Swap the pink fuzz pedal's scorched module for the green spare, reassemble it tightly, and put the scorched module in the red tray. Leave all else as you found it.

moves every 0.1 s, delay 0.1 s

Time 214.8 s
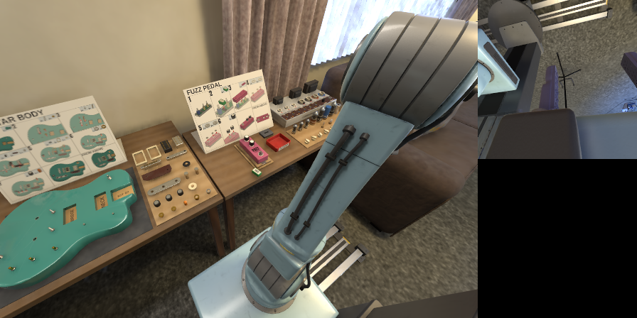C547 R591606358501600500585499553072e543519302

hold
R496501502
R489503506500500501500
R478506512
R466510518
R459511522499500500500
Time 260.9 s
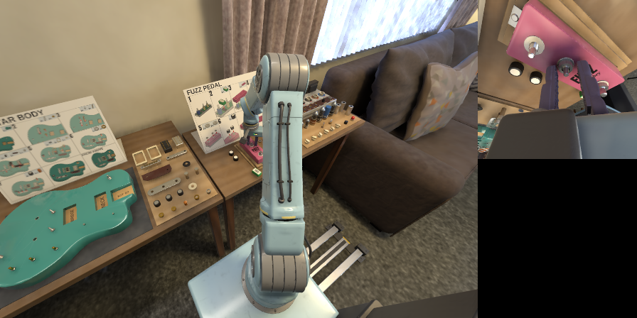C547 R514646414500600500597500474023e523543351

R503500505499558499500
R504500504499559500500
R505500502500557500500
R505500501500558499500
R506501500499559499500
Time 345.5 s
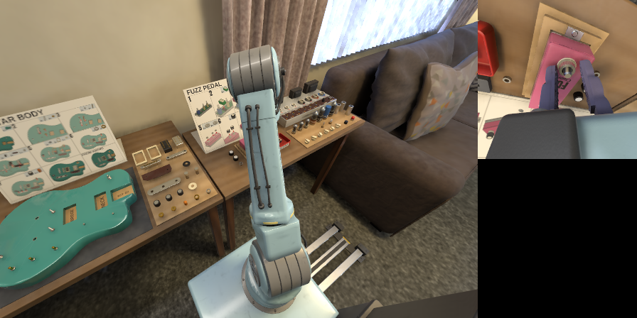C547 R527646401500600500469500405026e509538345

R494500499500442500500e521496498
R494500497500442501500
R495499496500441501500
R495499495500441500500
R497500494501442500500
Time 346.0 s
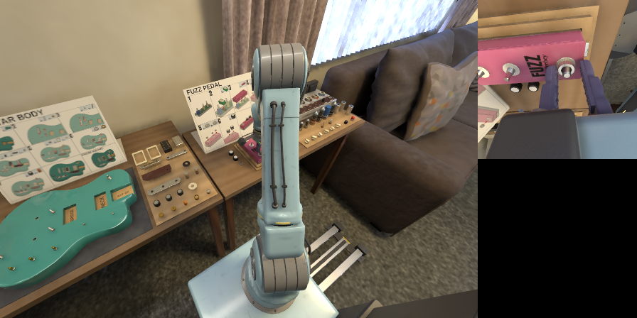C547 R523645400500600500572500431026e520536343

R499500494501443501500
R500500494500442501500
R501500493500443500500
R502500494500441500500
R504500495500441501500
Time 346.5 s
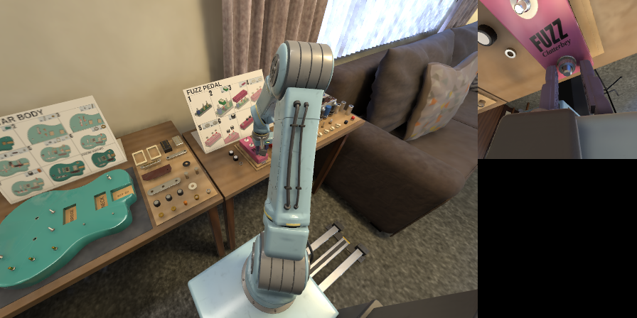C547 R523645397500600500594500534026e530535341

R505500496500443501500
R506500496500442501500
R506500498500442500500
R506500500501445500500e524505499
R506499501500446501500
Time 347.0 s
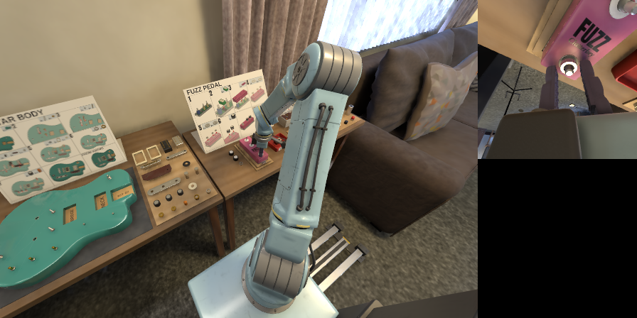C547 R525645395500600500510500600026e541536340

R506500502500447501500
R504500503500453501500
R501500504500462500500
R500500504500476500474
R499500502500489500500
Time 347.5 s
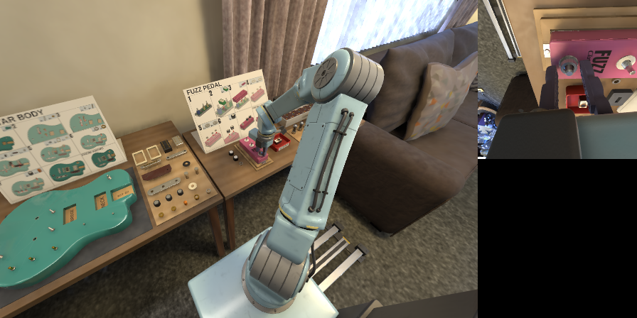C547 R528645396500600500427500568026e552540341

hold
hold
hold
hold
hold
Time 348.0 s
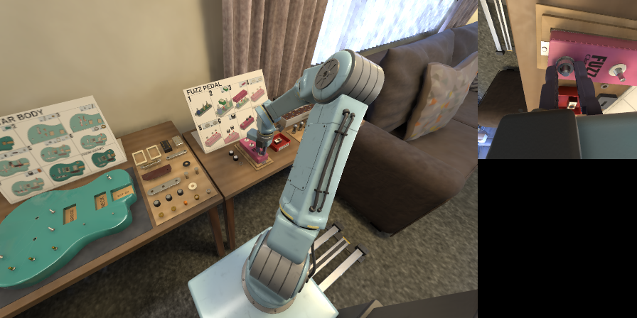C547 R527645397500600500421500561019e553540341

hold
hold
hold
R501501498500513500500
R500501498500527500500
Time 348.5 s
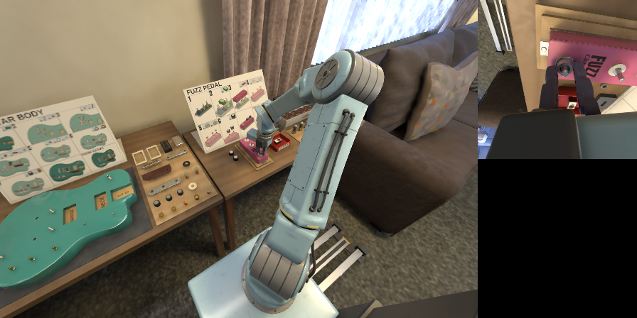C547 R527645397500600500421500561018e553540341

R499501497499541500500
R498501497499551500500
R497501498499556499500
R497501498499557499500
R497501499499558499500
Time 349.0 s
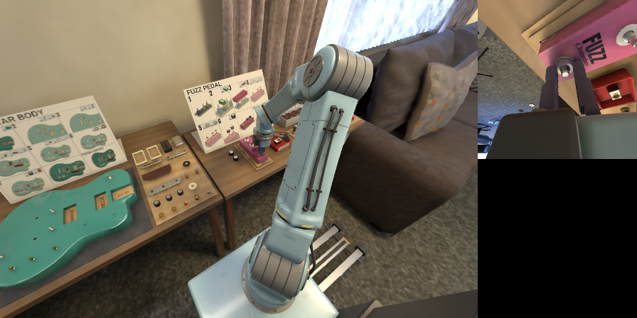C547 R526645396499600500486500599018e545537341

R497501500499559499500
R497501501498560499500
R498501502498561499500
R499501503498560499500e481500503
R500501503499559499500
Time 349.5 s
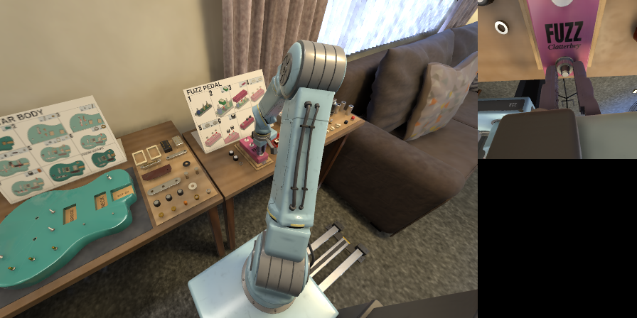C547 R523645397499600501583500556018e533535341

R501501503499560499500
R502501503499559499500
R503501503499560499500
R503501503499561499500
R504501502499560499500
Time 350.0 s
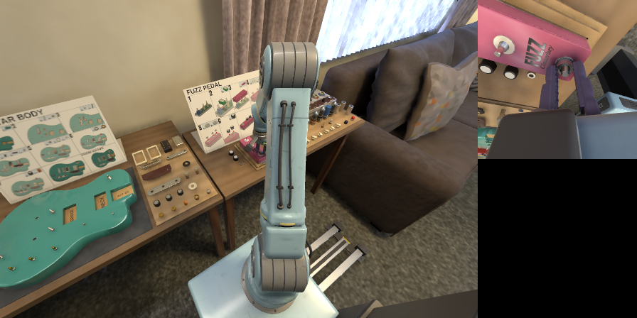C547 R523645400500600501587501451018e522535342

R505501501499560499500
R505501500499559500500e484503503
R505501499499560500500e484504503
R505501498499559500500
R505501497499558499500
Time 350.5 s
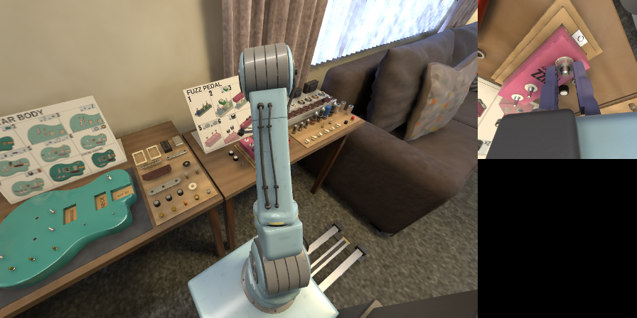C547 R526645401500600501493501400018e512537344

R504501497499550499500
R503501497499537500510
R502501498499521500508
hold
hold
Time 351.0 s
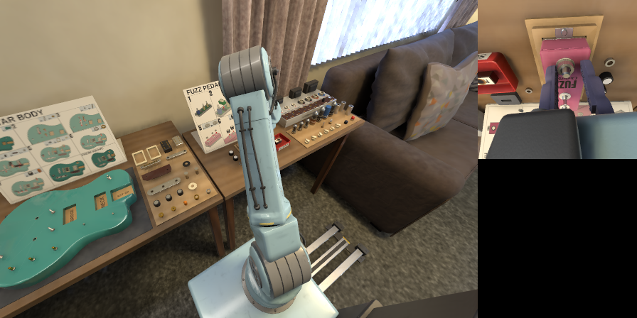C547 R527645400500600500425500434028e504539344

hold
R500500502500490500500
R500500504500477501500
R498500504500462501500
R496500503500449500500
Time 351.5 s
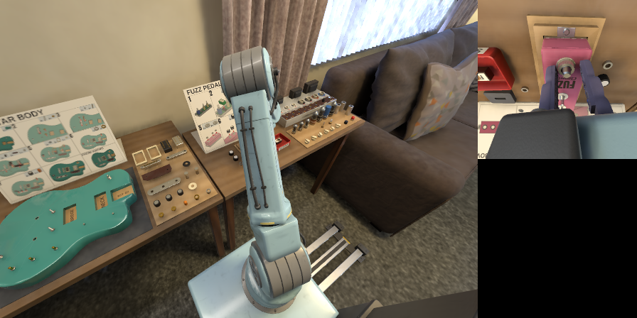C547 R527645401500600500436500423026e506539345

R494500502501444500500
R494500501500442501500
R494500498500442501500
R494500497500443500500e521496497
R495499496500442500500e521496497
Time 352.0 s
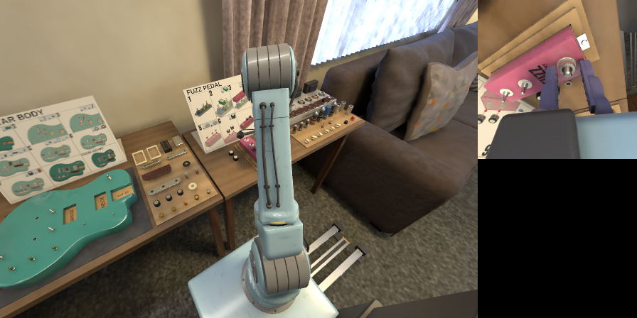C547 R524646401500600500535500406026e515537344

R496499496500441501500
R497500494500442501500
R498500493501441501500
R500500494501442501500
R501500494500442500500
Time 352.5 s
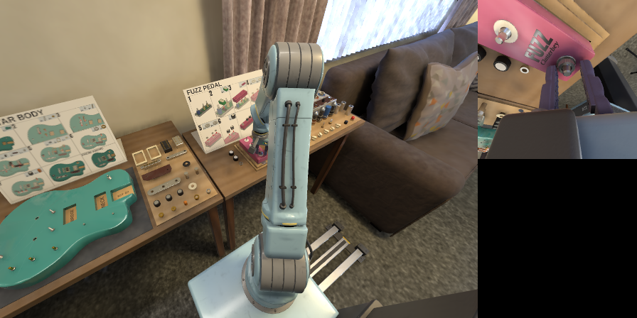C547 R522645398500600500600500491026e526535342

R502500494500441500500
R504500494500441501500
R506501495500442501500
R506501497500442501500
R505500499501444500500
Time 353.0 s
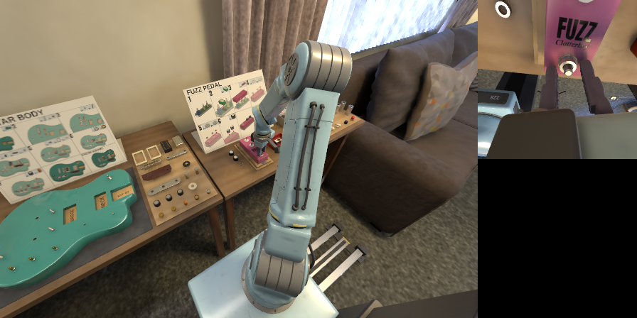C547 R524646395500600500552500586026e537536341

R506499500501445501500
R506499501500445501500
R506500502500447500500e524508501
R504501503500452500500e521509502
R502500504500462501500
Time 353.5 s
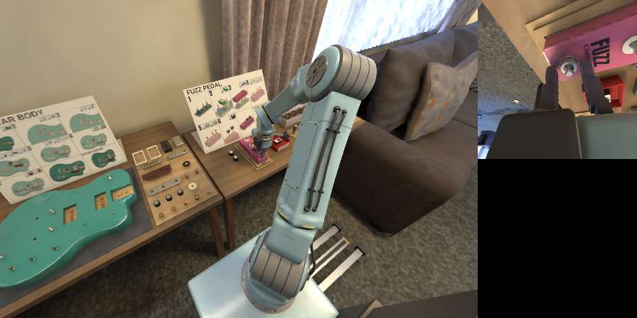C547 R527645395500600500451500587026e549538340

R499500504500476501474
R500500502500489500500
hold
hold
R501500499
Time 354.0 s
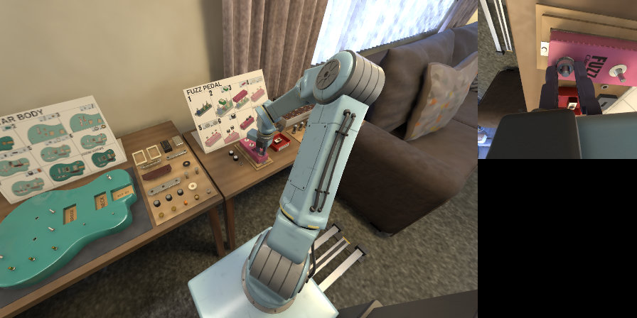C547 R527645397500600500420500561019e553541341

hold
hold
hold
R501500498500513500500
R500500497500527500500
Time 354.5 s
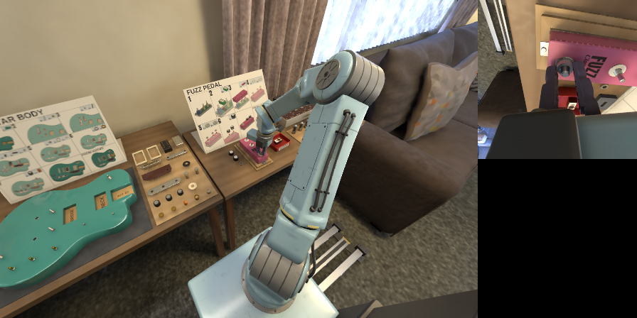C547 R527645397500600500420500561018e553541341

R499500497500541500500
R497500497499551499500
R497500498499556499500
R497500498499558499500
R497500499499557499500
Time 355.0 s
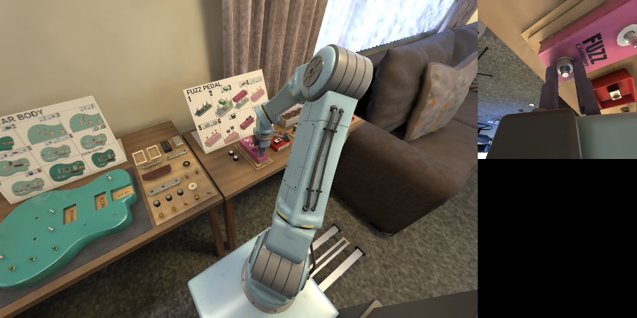C547 R526645396499600500487500599018e545537341

R497501500499559499500
R497501501499560499500
R498501502498560499500
R499501503498560499500
R500501503499559499500e483500503
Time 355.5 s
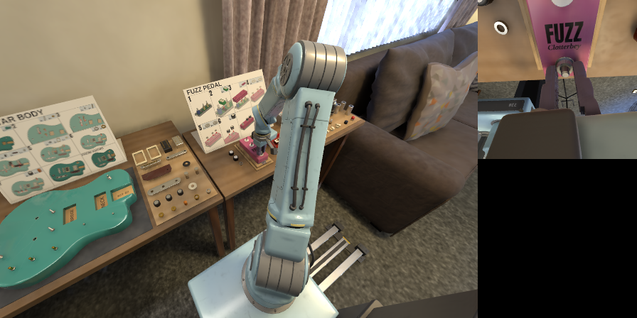C547 R524645397500600501576500565018e533535341

R501501503499559500500
R502501503499559500500
R503501503499559499500
R503501503499559499500
R504501502499560499500
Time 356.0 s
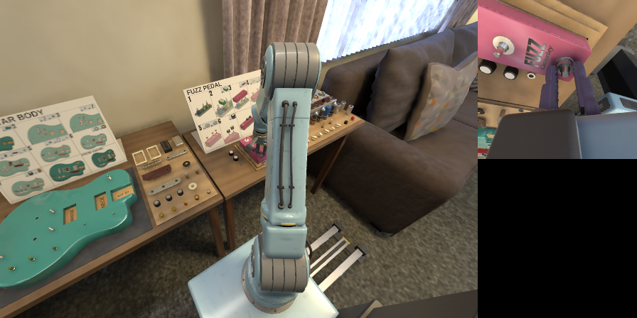C547 R523646400500600501587501451018e523536343

R505501501499559500500
R505501500499560500500
R505501499499559499500
R505501498498559499500
R505501497498558500500
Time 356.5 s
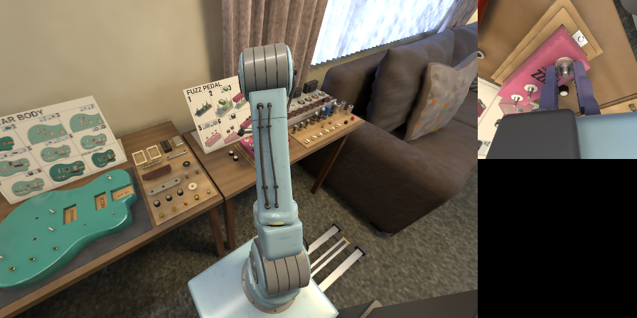C547 R526646401500600501493501400018e512537344

R504501497499549500500e486504501
R503501497499537500510
R502501498499521500508
hold
hold
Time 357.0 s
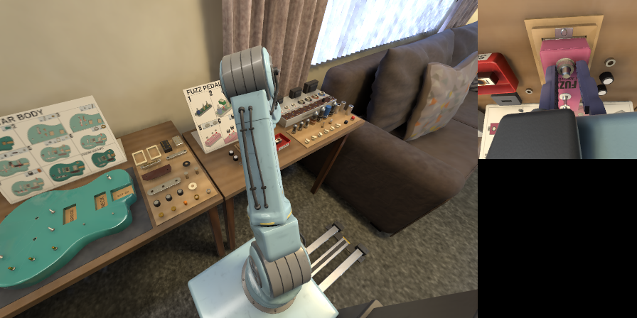C547 R527646400500600500425500434027e504539344

hold
R500500501500490500500
R500500503500477500500
R498500504500462500500
R496500504500449501500
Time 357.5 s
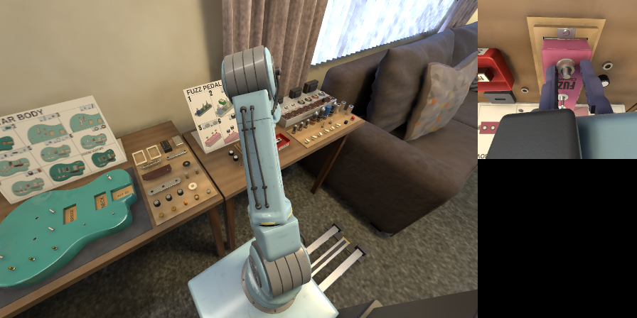C547 R528646400500600500436500423026e506539345

R494500502500443501500
R494500501501441501500
R493499499501442501500
R494499497500442500500
R495500496500441500500
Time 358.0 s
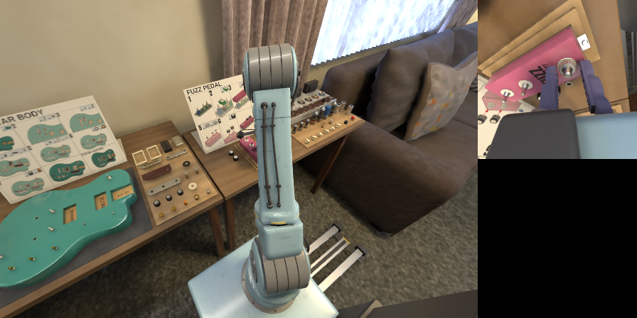C547 R525646401500600500534500406026e516537344

R496500495500442500500
R497500494500443500500
R498500494500442501500e522498497
R500500494500442501500e524499497
R502500493500441501500
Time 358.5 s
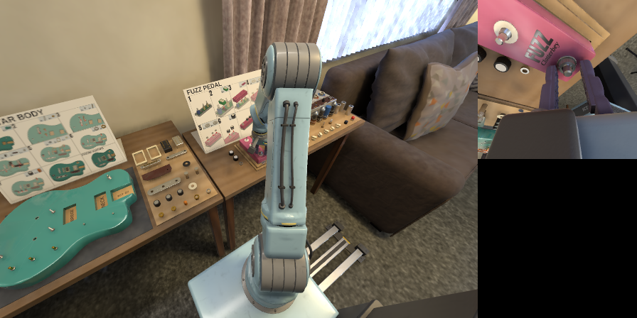C547 R522646399500600500599500490026e526535342

R502500494500442501500
R504500495501442501500
R505500496501442501500
R505500497500442500500
R506500498500443500500
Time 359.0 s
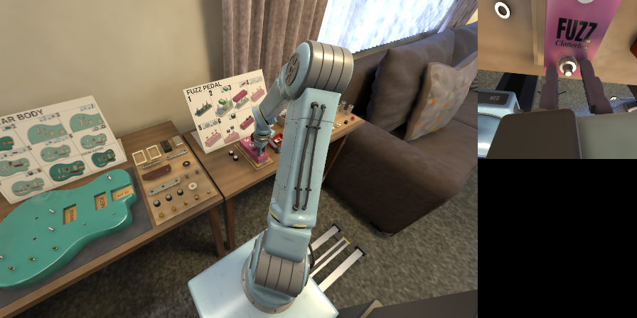C547 R524646396500600500552500586026e538536341

R506500499500445501500
R507500501500445501500
R506500503500447501500
R504500503500453501500
R501500504500462500500
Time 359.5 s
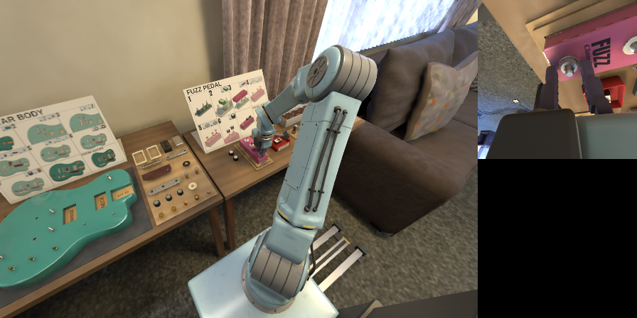C547 R527645396500600500450500587026e549538341

R500500504500476500474
R499500502500490500500
R500501500
Re505501500
hold
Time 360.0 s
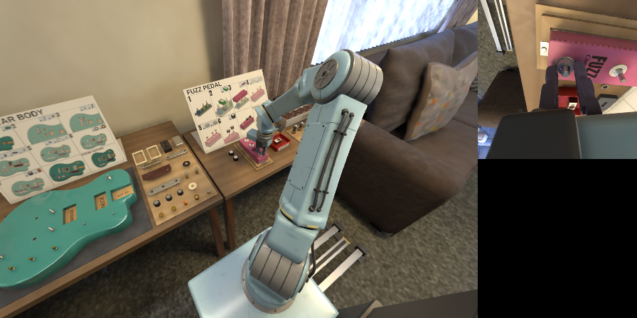C547 R527645397500600500421500561019e552540341

hold
hold
hold
R500501498500513500500
R500501497500527500500
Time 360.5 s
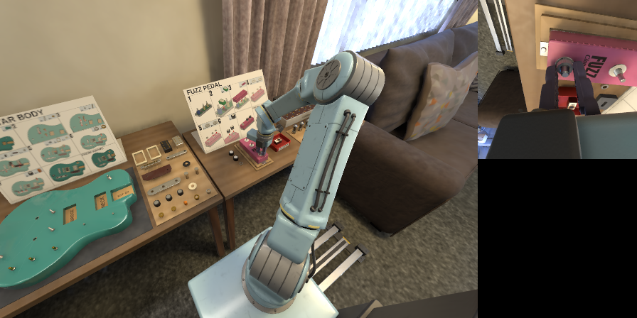C547 R527646397500600500421500561018e554541342

R498501497499540500500
R497501497499551500500
R497501497499554499500
R497501498499555499500
R497501499499556499500
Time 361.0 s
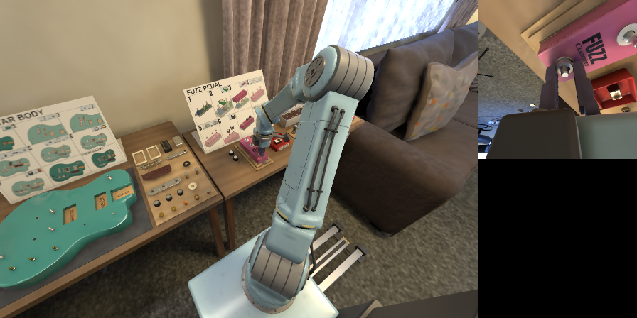C547 R526646396499600500487499599018e546538341

R497501500499558499500
R497501501499560499500
R497501502499558499500
R498501503498558499500
R499501503499558500500
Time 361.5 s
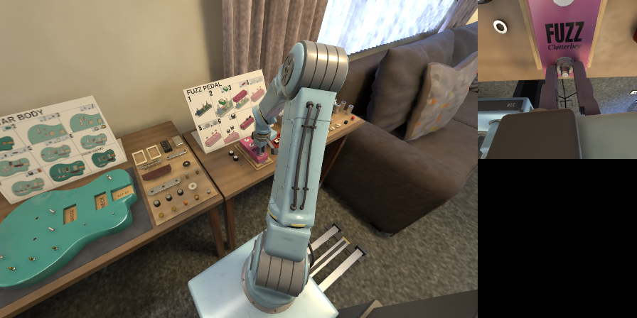C547 R524646397500600501575500566018e533535341

R500501503499558499500
R501501504499559499500
R502501503499559500500e484502503
R503501503499559499500
R504501502499558499500
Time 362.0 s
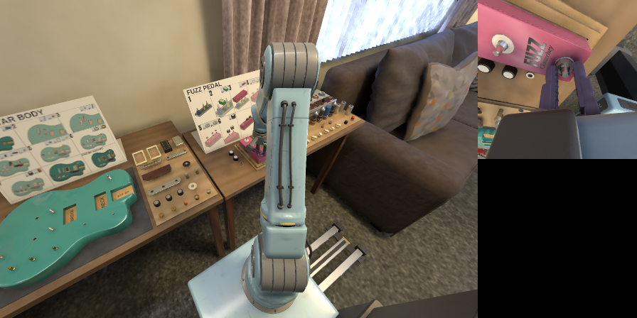C547 R523646400500600501588501453018e523536343

R505501502499558499500
R505501501499558500500
R506501500499558500500
R505501499499557499500
R505501498499557499500e482504502
